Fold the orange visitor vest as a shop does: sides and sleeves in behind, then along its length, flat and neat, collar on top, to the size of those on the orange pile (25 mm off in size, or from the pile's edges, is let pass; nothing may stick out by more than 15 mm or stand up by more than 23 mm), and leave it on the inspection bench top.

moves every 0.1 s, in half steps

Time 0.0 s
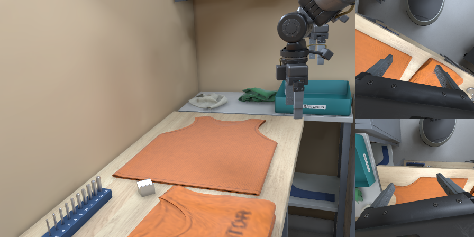C518 R614566569500600500488500401110e675492588 L567580478500600500488500401110e602486423

hold
L498500499500498500500
L496498495502492501500
L489494492505482503500
L479488484512468504500
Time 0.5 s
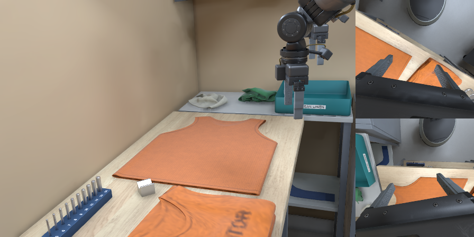C518 R614567570500600500488500401110e675492588 L566580477499600501494501400110e602485421

L469484477516454504500
L459482466519442503500
L452480458521430502500
L445478450526420503500
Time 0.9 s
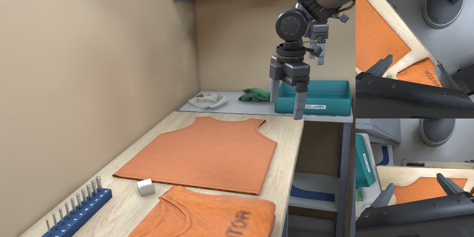C518 R614567569500600500488500401110e675492588 L559576471495599512530513405110e597485409

L441478441529410502500e468510392
L436478429531404501500e470518384
L434480416535398498500e474526377
L434484407537394495500e480532373
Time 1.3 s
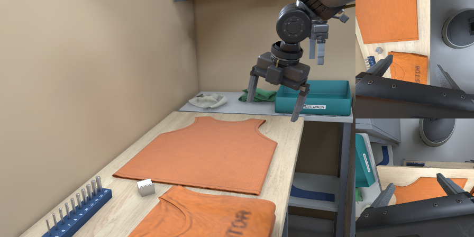C518 R614567569500600500488500401110e675492588 L547572458482595525579529447110e591488387

L437486402540394494500e486538374
L441490395541394492500e492544375
L447494392541400492500e498548381
L453500393541406491500e504550388
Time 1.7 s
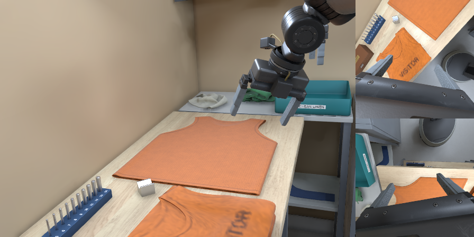C518 R614567569500600500488500401110e675492588 L535570439466588532594529519110e589497363

L460502394541410492500e511550397
L467504398538418493500e515550408
L474506406534428496500e518546421
L480506419530440496500e517542434
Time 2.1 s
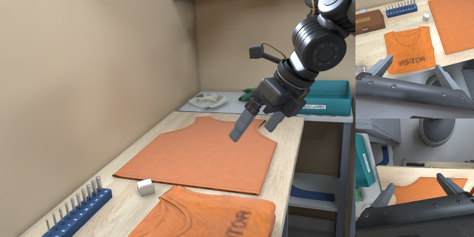C518 R614567569500600500488500401110e675492588 L528571419452582531568513572110e591506344

L487506436524452497500e513534450
L491506450517462498500e511526463
L495504468510476499500
L497502485505490498500
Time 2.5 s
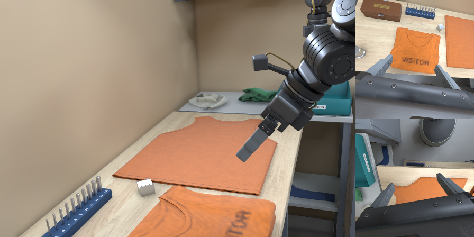C518 R614566569500600500488500401110e675492588 L526572408445579528546501589110e594512336

hold
L500500500500500500500
hold
hold
